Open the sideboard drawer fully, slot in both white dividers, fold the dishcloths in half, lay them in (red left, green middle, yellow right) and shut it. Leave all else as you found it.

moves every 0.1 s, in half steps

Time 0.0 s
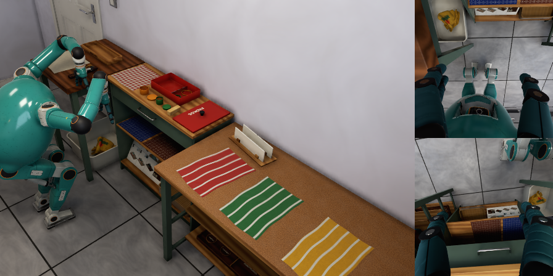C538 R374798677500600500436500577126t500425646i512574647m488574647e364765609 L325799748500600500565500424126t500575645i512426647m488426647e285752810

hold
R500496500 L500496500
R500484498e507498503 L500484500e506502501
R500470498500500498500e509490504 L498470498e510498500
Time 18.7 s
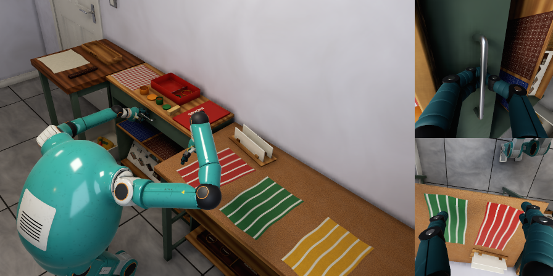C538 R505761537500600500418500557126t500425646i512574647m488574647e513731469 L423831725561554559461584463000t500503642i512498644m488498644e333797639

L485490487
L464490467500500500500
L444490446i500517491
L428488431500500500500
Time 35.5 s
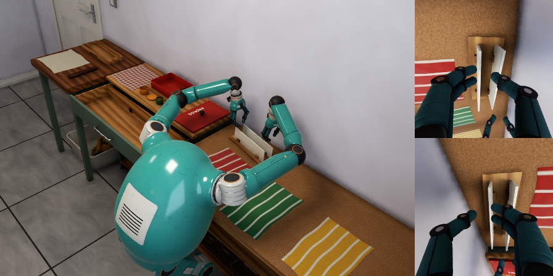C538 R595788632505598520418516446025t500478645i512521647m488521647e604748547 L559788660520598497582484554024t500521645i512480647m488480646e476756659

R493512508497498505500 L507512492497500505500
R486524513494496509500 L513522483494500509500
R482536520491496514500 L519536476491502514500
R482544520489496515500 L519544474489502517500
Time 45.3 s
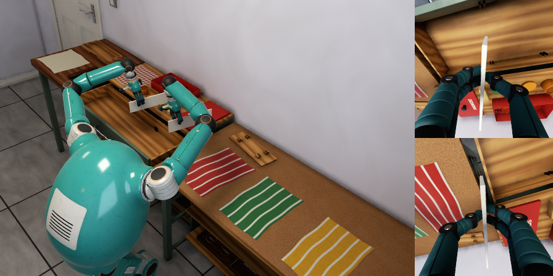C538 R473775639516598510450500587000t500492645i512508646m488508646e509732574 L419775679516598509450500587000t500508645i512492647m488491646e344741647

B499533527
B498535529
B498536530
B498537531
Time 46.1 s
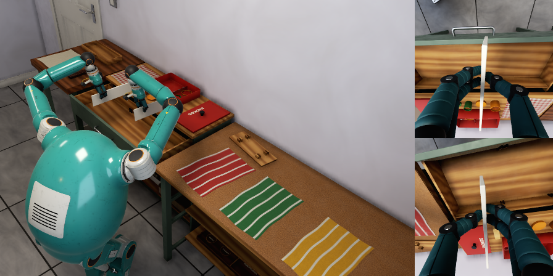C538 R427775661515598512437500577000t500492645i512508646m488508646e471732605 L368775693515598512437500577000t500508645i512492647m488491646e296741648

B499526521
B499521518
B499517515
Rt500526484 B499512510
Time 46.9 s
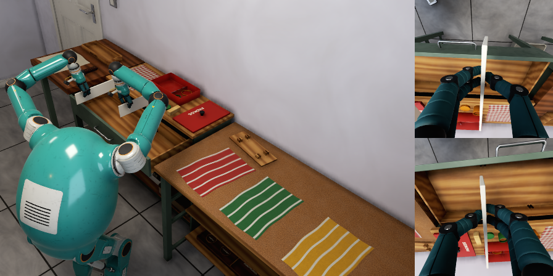C538 R406775669514598513431500572000t500492645i512508646m488508646e456732615 L345775696514598513431500573000t500508645i512492647m488491646e279741646

hold
hold
Lt500474485m500524486
hold
hold
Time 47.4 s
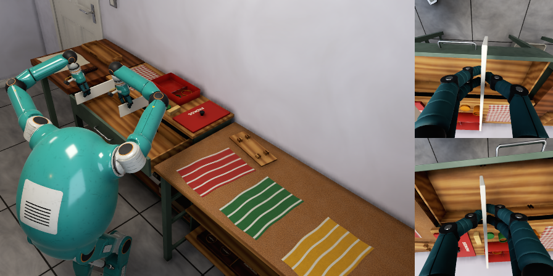C538 R406775669514598513431500572000t500492645i512508646m488508646e456732615 L344775696514598513431500573000t500508645i512492647m488491646e279741646

R500508500 L506508509
R498520500 L517520521500500498500
R498536502502498500500 L528534535
R498546502 L536544546499500496500
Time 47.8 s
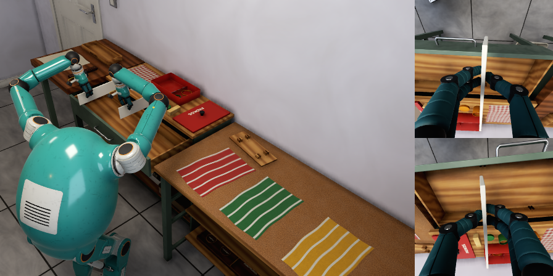C538 R405779669514598514431499572000t500492645i512508646m488508646e457734615 L348779700515598512431501572000t500508645i512492647m488492646e282743649

R498550500502498502500 L542552553497500496500
R496552501502496502500 L542552555
R498552502 L542550553500500498500
R498550500500498502500 L541548549501498496500
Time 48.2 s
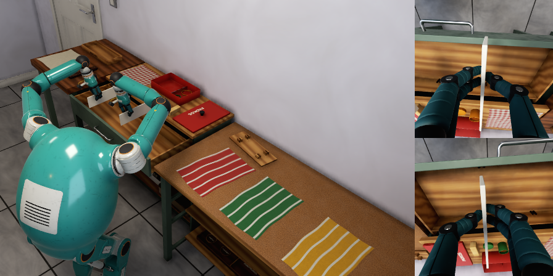C538 R405791669513598515429498571000t500492645i512508646m488508646e459741616 L357790711517598510431504573000t500508645i512492647m488492646e293750656

R498538500500498502500 L533538540501498496500
R500526500502498500500 L520524527
R498512500 L509510512
hold
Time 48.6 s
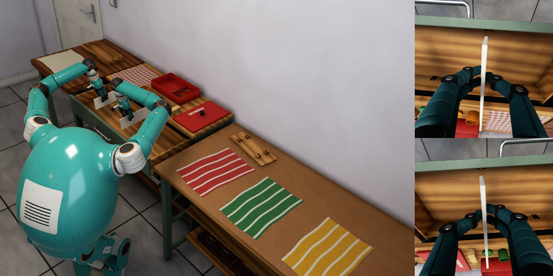C538 R405797669512598516428497570000t500492645i512508646m488508646e459744616 L362796717518598510431505572000t500508645i512492647m488492646e300753658

L500500500
hold
R502502500 L500502500
R500512498 L498512500502500498500
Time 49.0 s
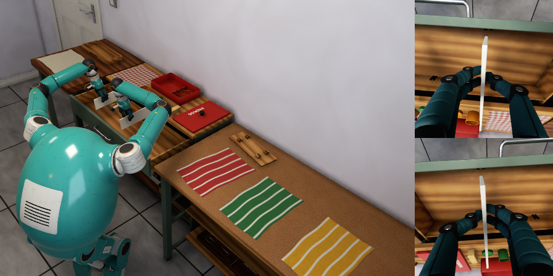C538 R405797669512598516428497570000t500492645i512508646m488508646e459745616 L362797717518598511431505572000t500508645i512492647m488492646e300753658

R497526496502500498500e502506500 L496526499
R497538495504500497500 L493538497504502497500e483508495
R497540495504500497500m500475486 L493540497504502497500e480510492
R495532495 L493530495504500497500
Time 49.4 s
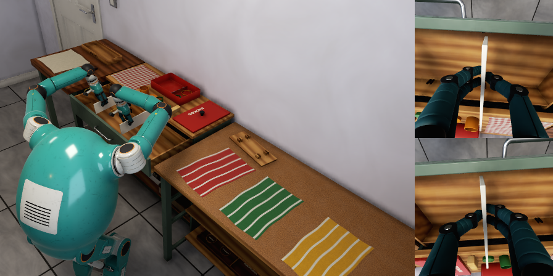C538 R404805668513597518428497570000t500492645i512508646m488508646e460747616 L361805717520597512431505573000t500508645i512492647m488492646e297755657

R492522493 L492522493
R497518496498500502500 L495518497496500503500
R500518500495500505500 L502518500493500506500
R505524503493500508500 L504524501491500508500
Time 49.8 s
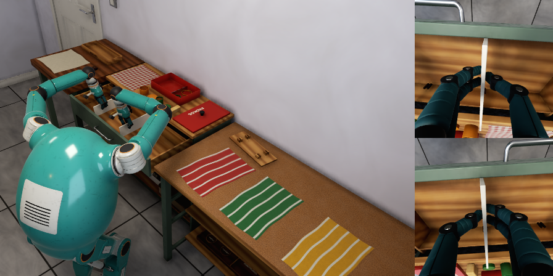C538 R403809668511598515429497570000t500492645i512508646m488508646e460750616 L360809716518598510431505572000t500508645i512492647m488492646e297757657

R505530503493500506500 L503530504493500508500
R502532502495500503500 L502532502497500505500
R500530500 L500530502498500502500
R500518500 L500518500
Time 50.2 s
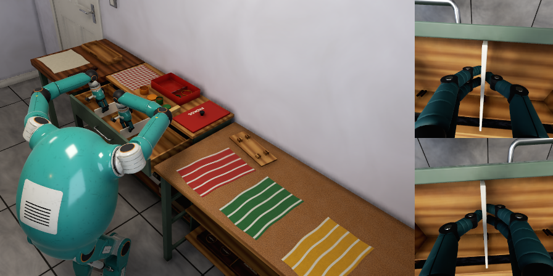C538 R404816668508599512429497570000t500492645i512508646m488508646e460754616 L360816717515599507431505572000t500508645i512492647m488492646e300760658

L500506500
R500500500
hold
hold
R500506500500498500500 L500504500
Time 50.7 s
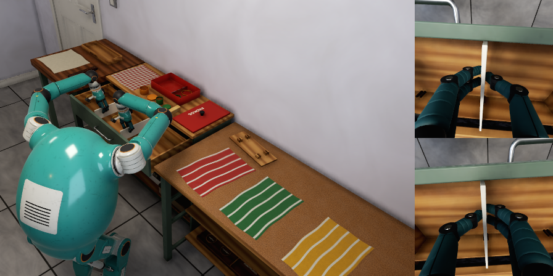C538 R404816668508599512428497570000t500492645i512508646m488508646e460755616 L360816717515599507431505572000t500508645i512492647m488492646e300760658

R500512500 L500512500
R500520500500498500500 L500522500
R500526502 L500528500
R500534500 L500532500
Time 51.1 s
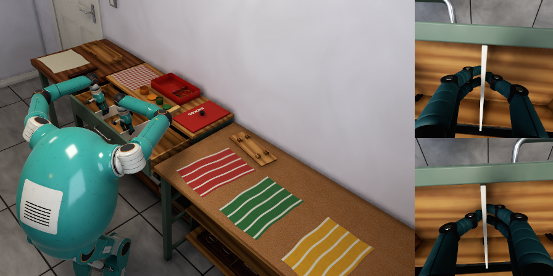C538 R403821668508599512428497569000t500492645i512508646m488508646e460757616 L360821717515599507431505572000t500508645i512492647m488492646e301762658

R500536500 L500534500
R502538500 L500538500
R500534500 L500536500
R500522500 L500522500
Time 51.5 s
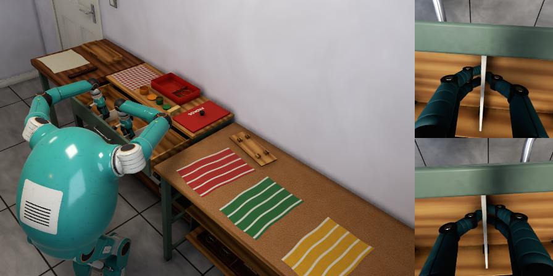C538 R403828668508599513428497569000t500492645i512508646m488508646e460762616 L361828717515599507431505572000t500508645i512492647m488492646e301766658

R500508500
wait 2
Rt500514494i500488495m500487494 Lt500487494i500513495m500513494
R500504500t500499500i500499500m500499500 L500504500t500501500i500501500m500501500
R500500500t500498500i500501500m500501500 L500498500t500501500i500499500m500499500
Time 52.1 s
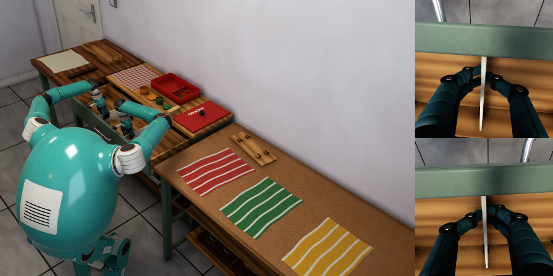C538 R403828668508599513428497569001t500491645i512509647m488509647e460762616 L361828717515599507431505572001t500509645i512491647m488491646e301766658

R500490500t500498500i500503500m500503500 L500490500t500502500i500497500m500497500
R500464500t500498500i500504500m500504500e502474502 L500464500t500503499i500496499m500496499
R500436498t500493500i500508500m500509500e504458501 L500438500t500508500i500491500m500492500
R500420498t500483500i500515500m500516500e502454502 L502420498500498500500t500516500i500484499m500484500
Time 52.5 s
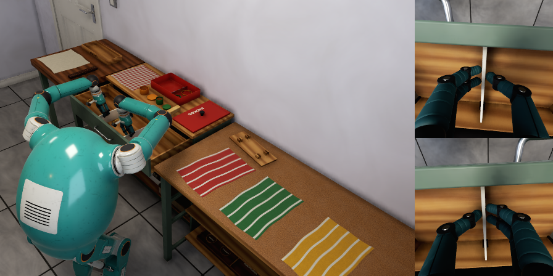C538 R403821668508599513428497569009t500487645i512513647m488513647e460757616 L360821717515599507431505572009t500513645i512487647m488487646e301763658

R504420499498502500500t500477500i500522500m500522500e504456499 L505420497500496500500t500523501i500478500m500477501
R517432503498506502500m500518500 L519432492498486500500m500482500
R533450503498510502500t500489500i500512500 L532450485496472499500m500489500
R550468504499516504500 L547470478494460499500e524482507
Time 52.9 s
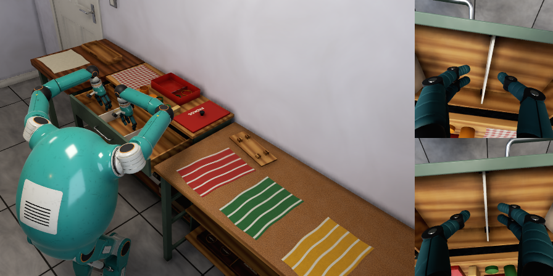C538 R407807668508599512430497572051t500465645i512533647m488534647e463750615 L364806715514599508423506564051t500535646i512467647m488466646e302757659

R556480505499520504500 L552482475494454499500
R560486506497520505500 L558484474494452499500
R560486506497520505500 L555486472494450499500
R562486505496520503500 L557486472494450499500
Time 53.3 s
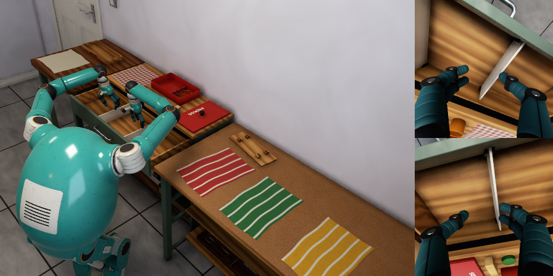C538 R420803670506599509442496581055t500464646i512535647m488535647e471749612 L376802709511599508406508533054t500536646i512465647m488465646e309755661

R560486504498520502500 L555486472494450499500
R560486504499520504500 L555484472494450499500
R560486504497520505500 L555486472493450497500
R560484506497520505500 L558486474493450497500
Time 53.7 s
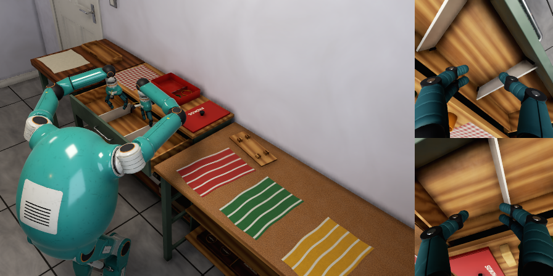C538 R433800671504600506455496589055t500464646i512535647m488535647e478748608 L388799703509599508401509496054t500536646i512465647m488465646e318755662

R560484506499520504500 L556486474492450500500e547488502
R560486504498520502500e525490483 L555486472492450500500
R560486504498520502500e521486483 L557486472494450499500
R560484506499520504500 L557486472494450499500
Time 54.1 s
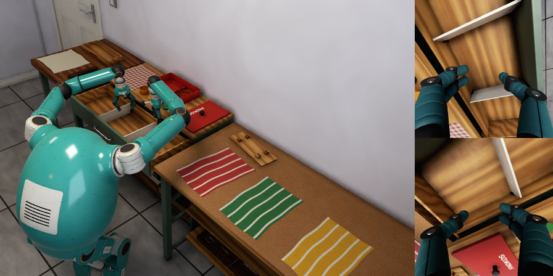C538 R446796672502600505469496595055t500464646i512535647m488535647e483746605 L400797697507600506409508460054t500536646i512465647m488465646e329752663

R560484506497520505500 L556482474494450499500
R560488504497520505500 L555488472494450499500
R560484506499520504500 L556484474496450499500
R562484505498520502500 L555486472494450499500
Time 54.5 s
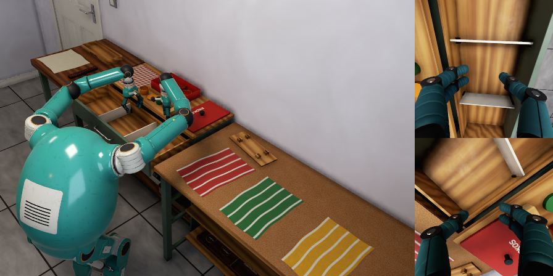C538 R459793673499600503484497599055t500464646i512535647m488535647e486745602 L411793691505600504430506429054t500536646i512465647m488465646e341751661

R560486504498520502500 L557484472494450499500
R560486504499520504500 L556486474494450499500
R560486504497518505500 L556486474494450499500
R558486504497518505500 L554486474494450499500
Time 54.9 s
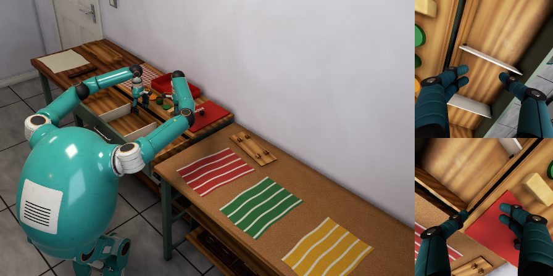C538 R472790674496600501498499600055t500464646i512535647m488535647e488744600 L424790685504600501461503408054t500536646i512465647m488465646e353749658

R554486505498518502500 L552486475496454499500
R544488503500516502500 L541490479496464499500
R529492502500510500500 L528492486498476498500
R515496501500504500500 L513496493500488498500
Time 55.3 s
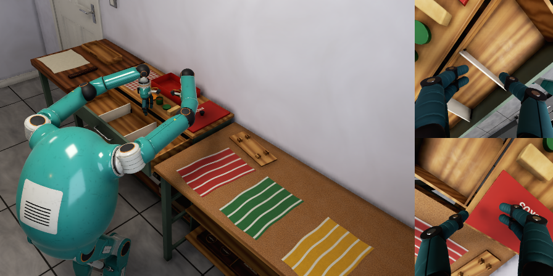C538 R482788675495600501510500600055t500464646i512535647m488535647e487743601 L433787681505600499488500401054t500536646i512465647m488465646e362747654

L504498497500496500500
L500500500
hold
hold
